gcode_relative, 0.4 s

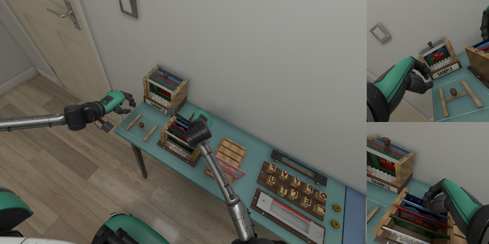R 619 45 114, 11 31 -95, 99 -2 11, 0, tips 15 41 124, 23 53 125, 6 53 125, -10 43 56, -22 42 51. L 532 287 128, 46 -13 -88, -89 -7 -45, 10, tips 15 -34 124, 24 -59 125, 6 -59 125, -10 -40 66, -21 -39 60. Base. Camera 243 -86 726, 50 22 -84, 52 -85 9

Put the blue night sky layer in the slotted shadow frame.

T1 G91 G1 X2.7 Y-0.2 Z0.3
T1 M100 (thumb) -2.5 -19.8 8.0
T1 M100 (index) 1.9 11.0 3.1
T1 M100 (middle) 0.6 10.1 4.2
T2 G91 G1 X0.0 Y0.0 Z0.0 A0.0 B0.0 C0.0 S33.5
T2 M100 (thumb) 0.0 11.5 0.0
T2 M100 (index) 0.0 -12.1 -0.2
T2 M100 (middle) 0.0 -11.5 0.0
